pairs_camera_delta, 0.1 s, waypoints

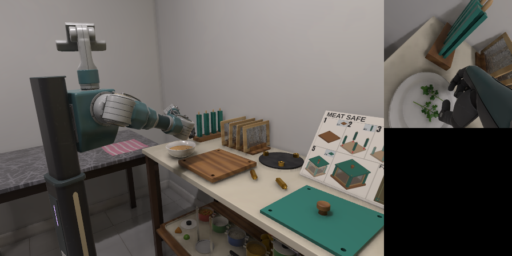R -26 75 1523, 5 97 24, 88 -15 45, 10, tips 17 29 106, 18 65 107, 6 43 74, -10 40 66, -22 39 60. Base. Camera 476, -5 -97 -24

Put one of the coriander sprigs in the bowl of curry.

position x=+1 y=+32 z=+9 rotation rx=-0.1 ry=+4.3 rz=+0.7 grip=+1 thumb thumb_x=+0 thumb_y=+0 thumb_z=+0 index index_x=+0 index_y=+1 index_z=+0 middle middle_x=+0 middle_y=+0 middle_z=+1 ring ring_x=+0 ring_y=+1 ring_z=+0 little little_x=+1 little_y=+0 little_z=+0 | base forward=+0 left=+0 turn_left=+0.0
